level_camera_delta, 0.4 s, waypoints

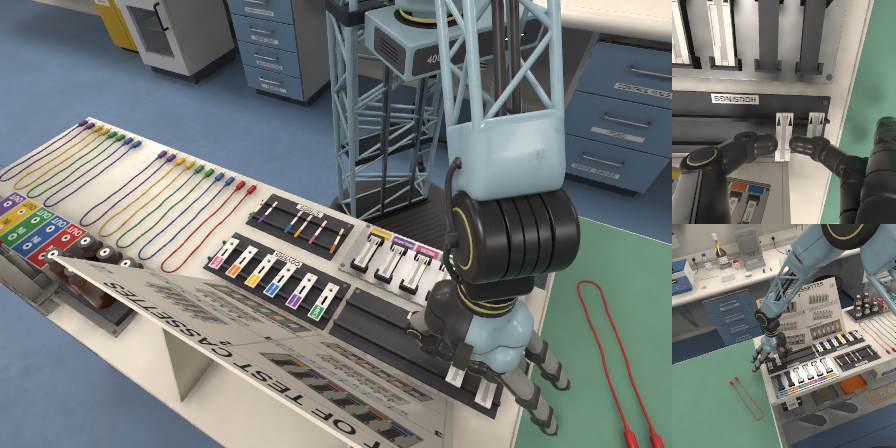R 147 535 201, 5 100 -3, 87 -5 -50, 13, tips 0 -20 158, 30 120 162, 0 16 161, -30 116 164. Camera 565, -4 75 66, 100 5 0

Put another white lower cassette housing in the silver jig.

R524480563500500500487t500502499i500500500m500497498r500500500
